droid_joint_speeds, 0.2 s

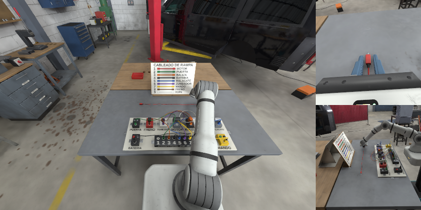R joints 14 66 70 -75 57 -53, 708 -352 863, 2 -84 -55, -100 -2 1, 24. Torso joints 528. Base. Head 0 46. Camera 5 150 1561, 70 0 -72, 0 -100 0

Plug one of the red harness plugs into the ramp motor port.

[0.01, 0.02, 0.02, -0.05, -0.04, 0.03, 0.78, 0.000, 0.000, 0.000, 0.00, 0.00, 0.00]
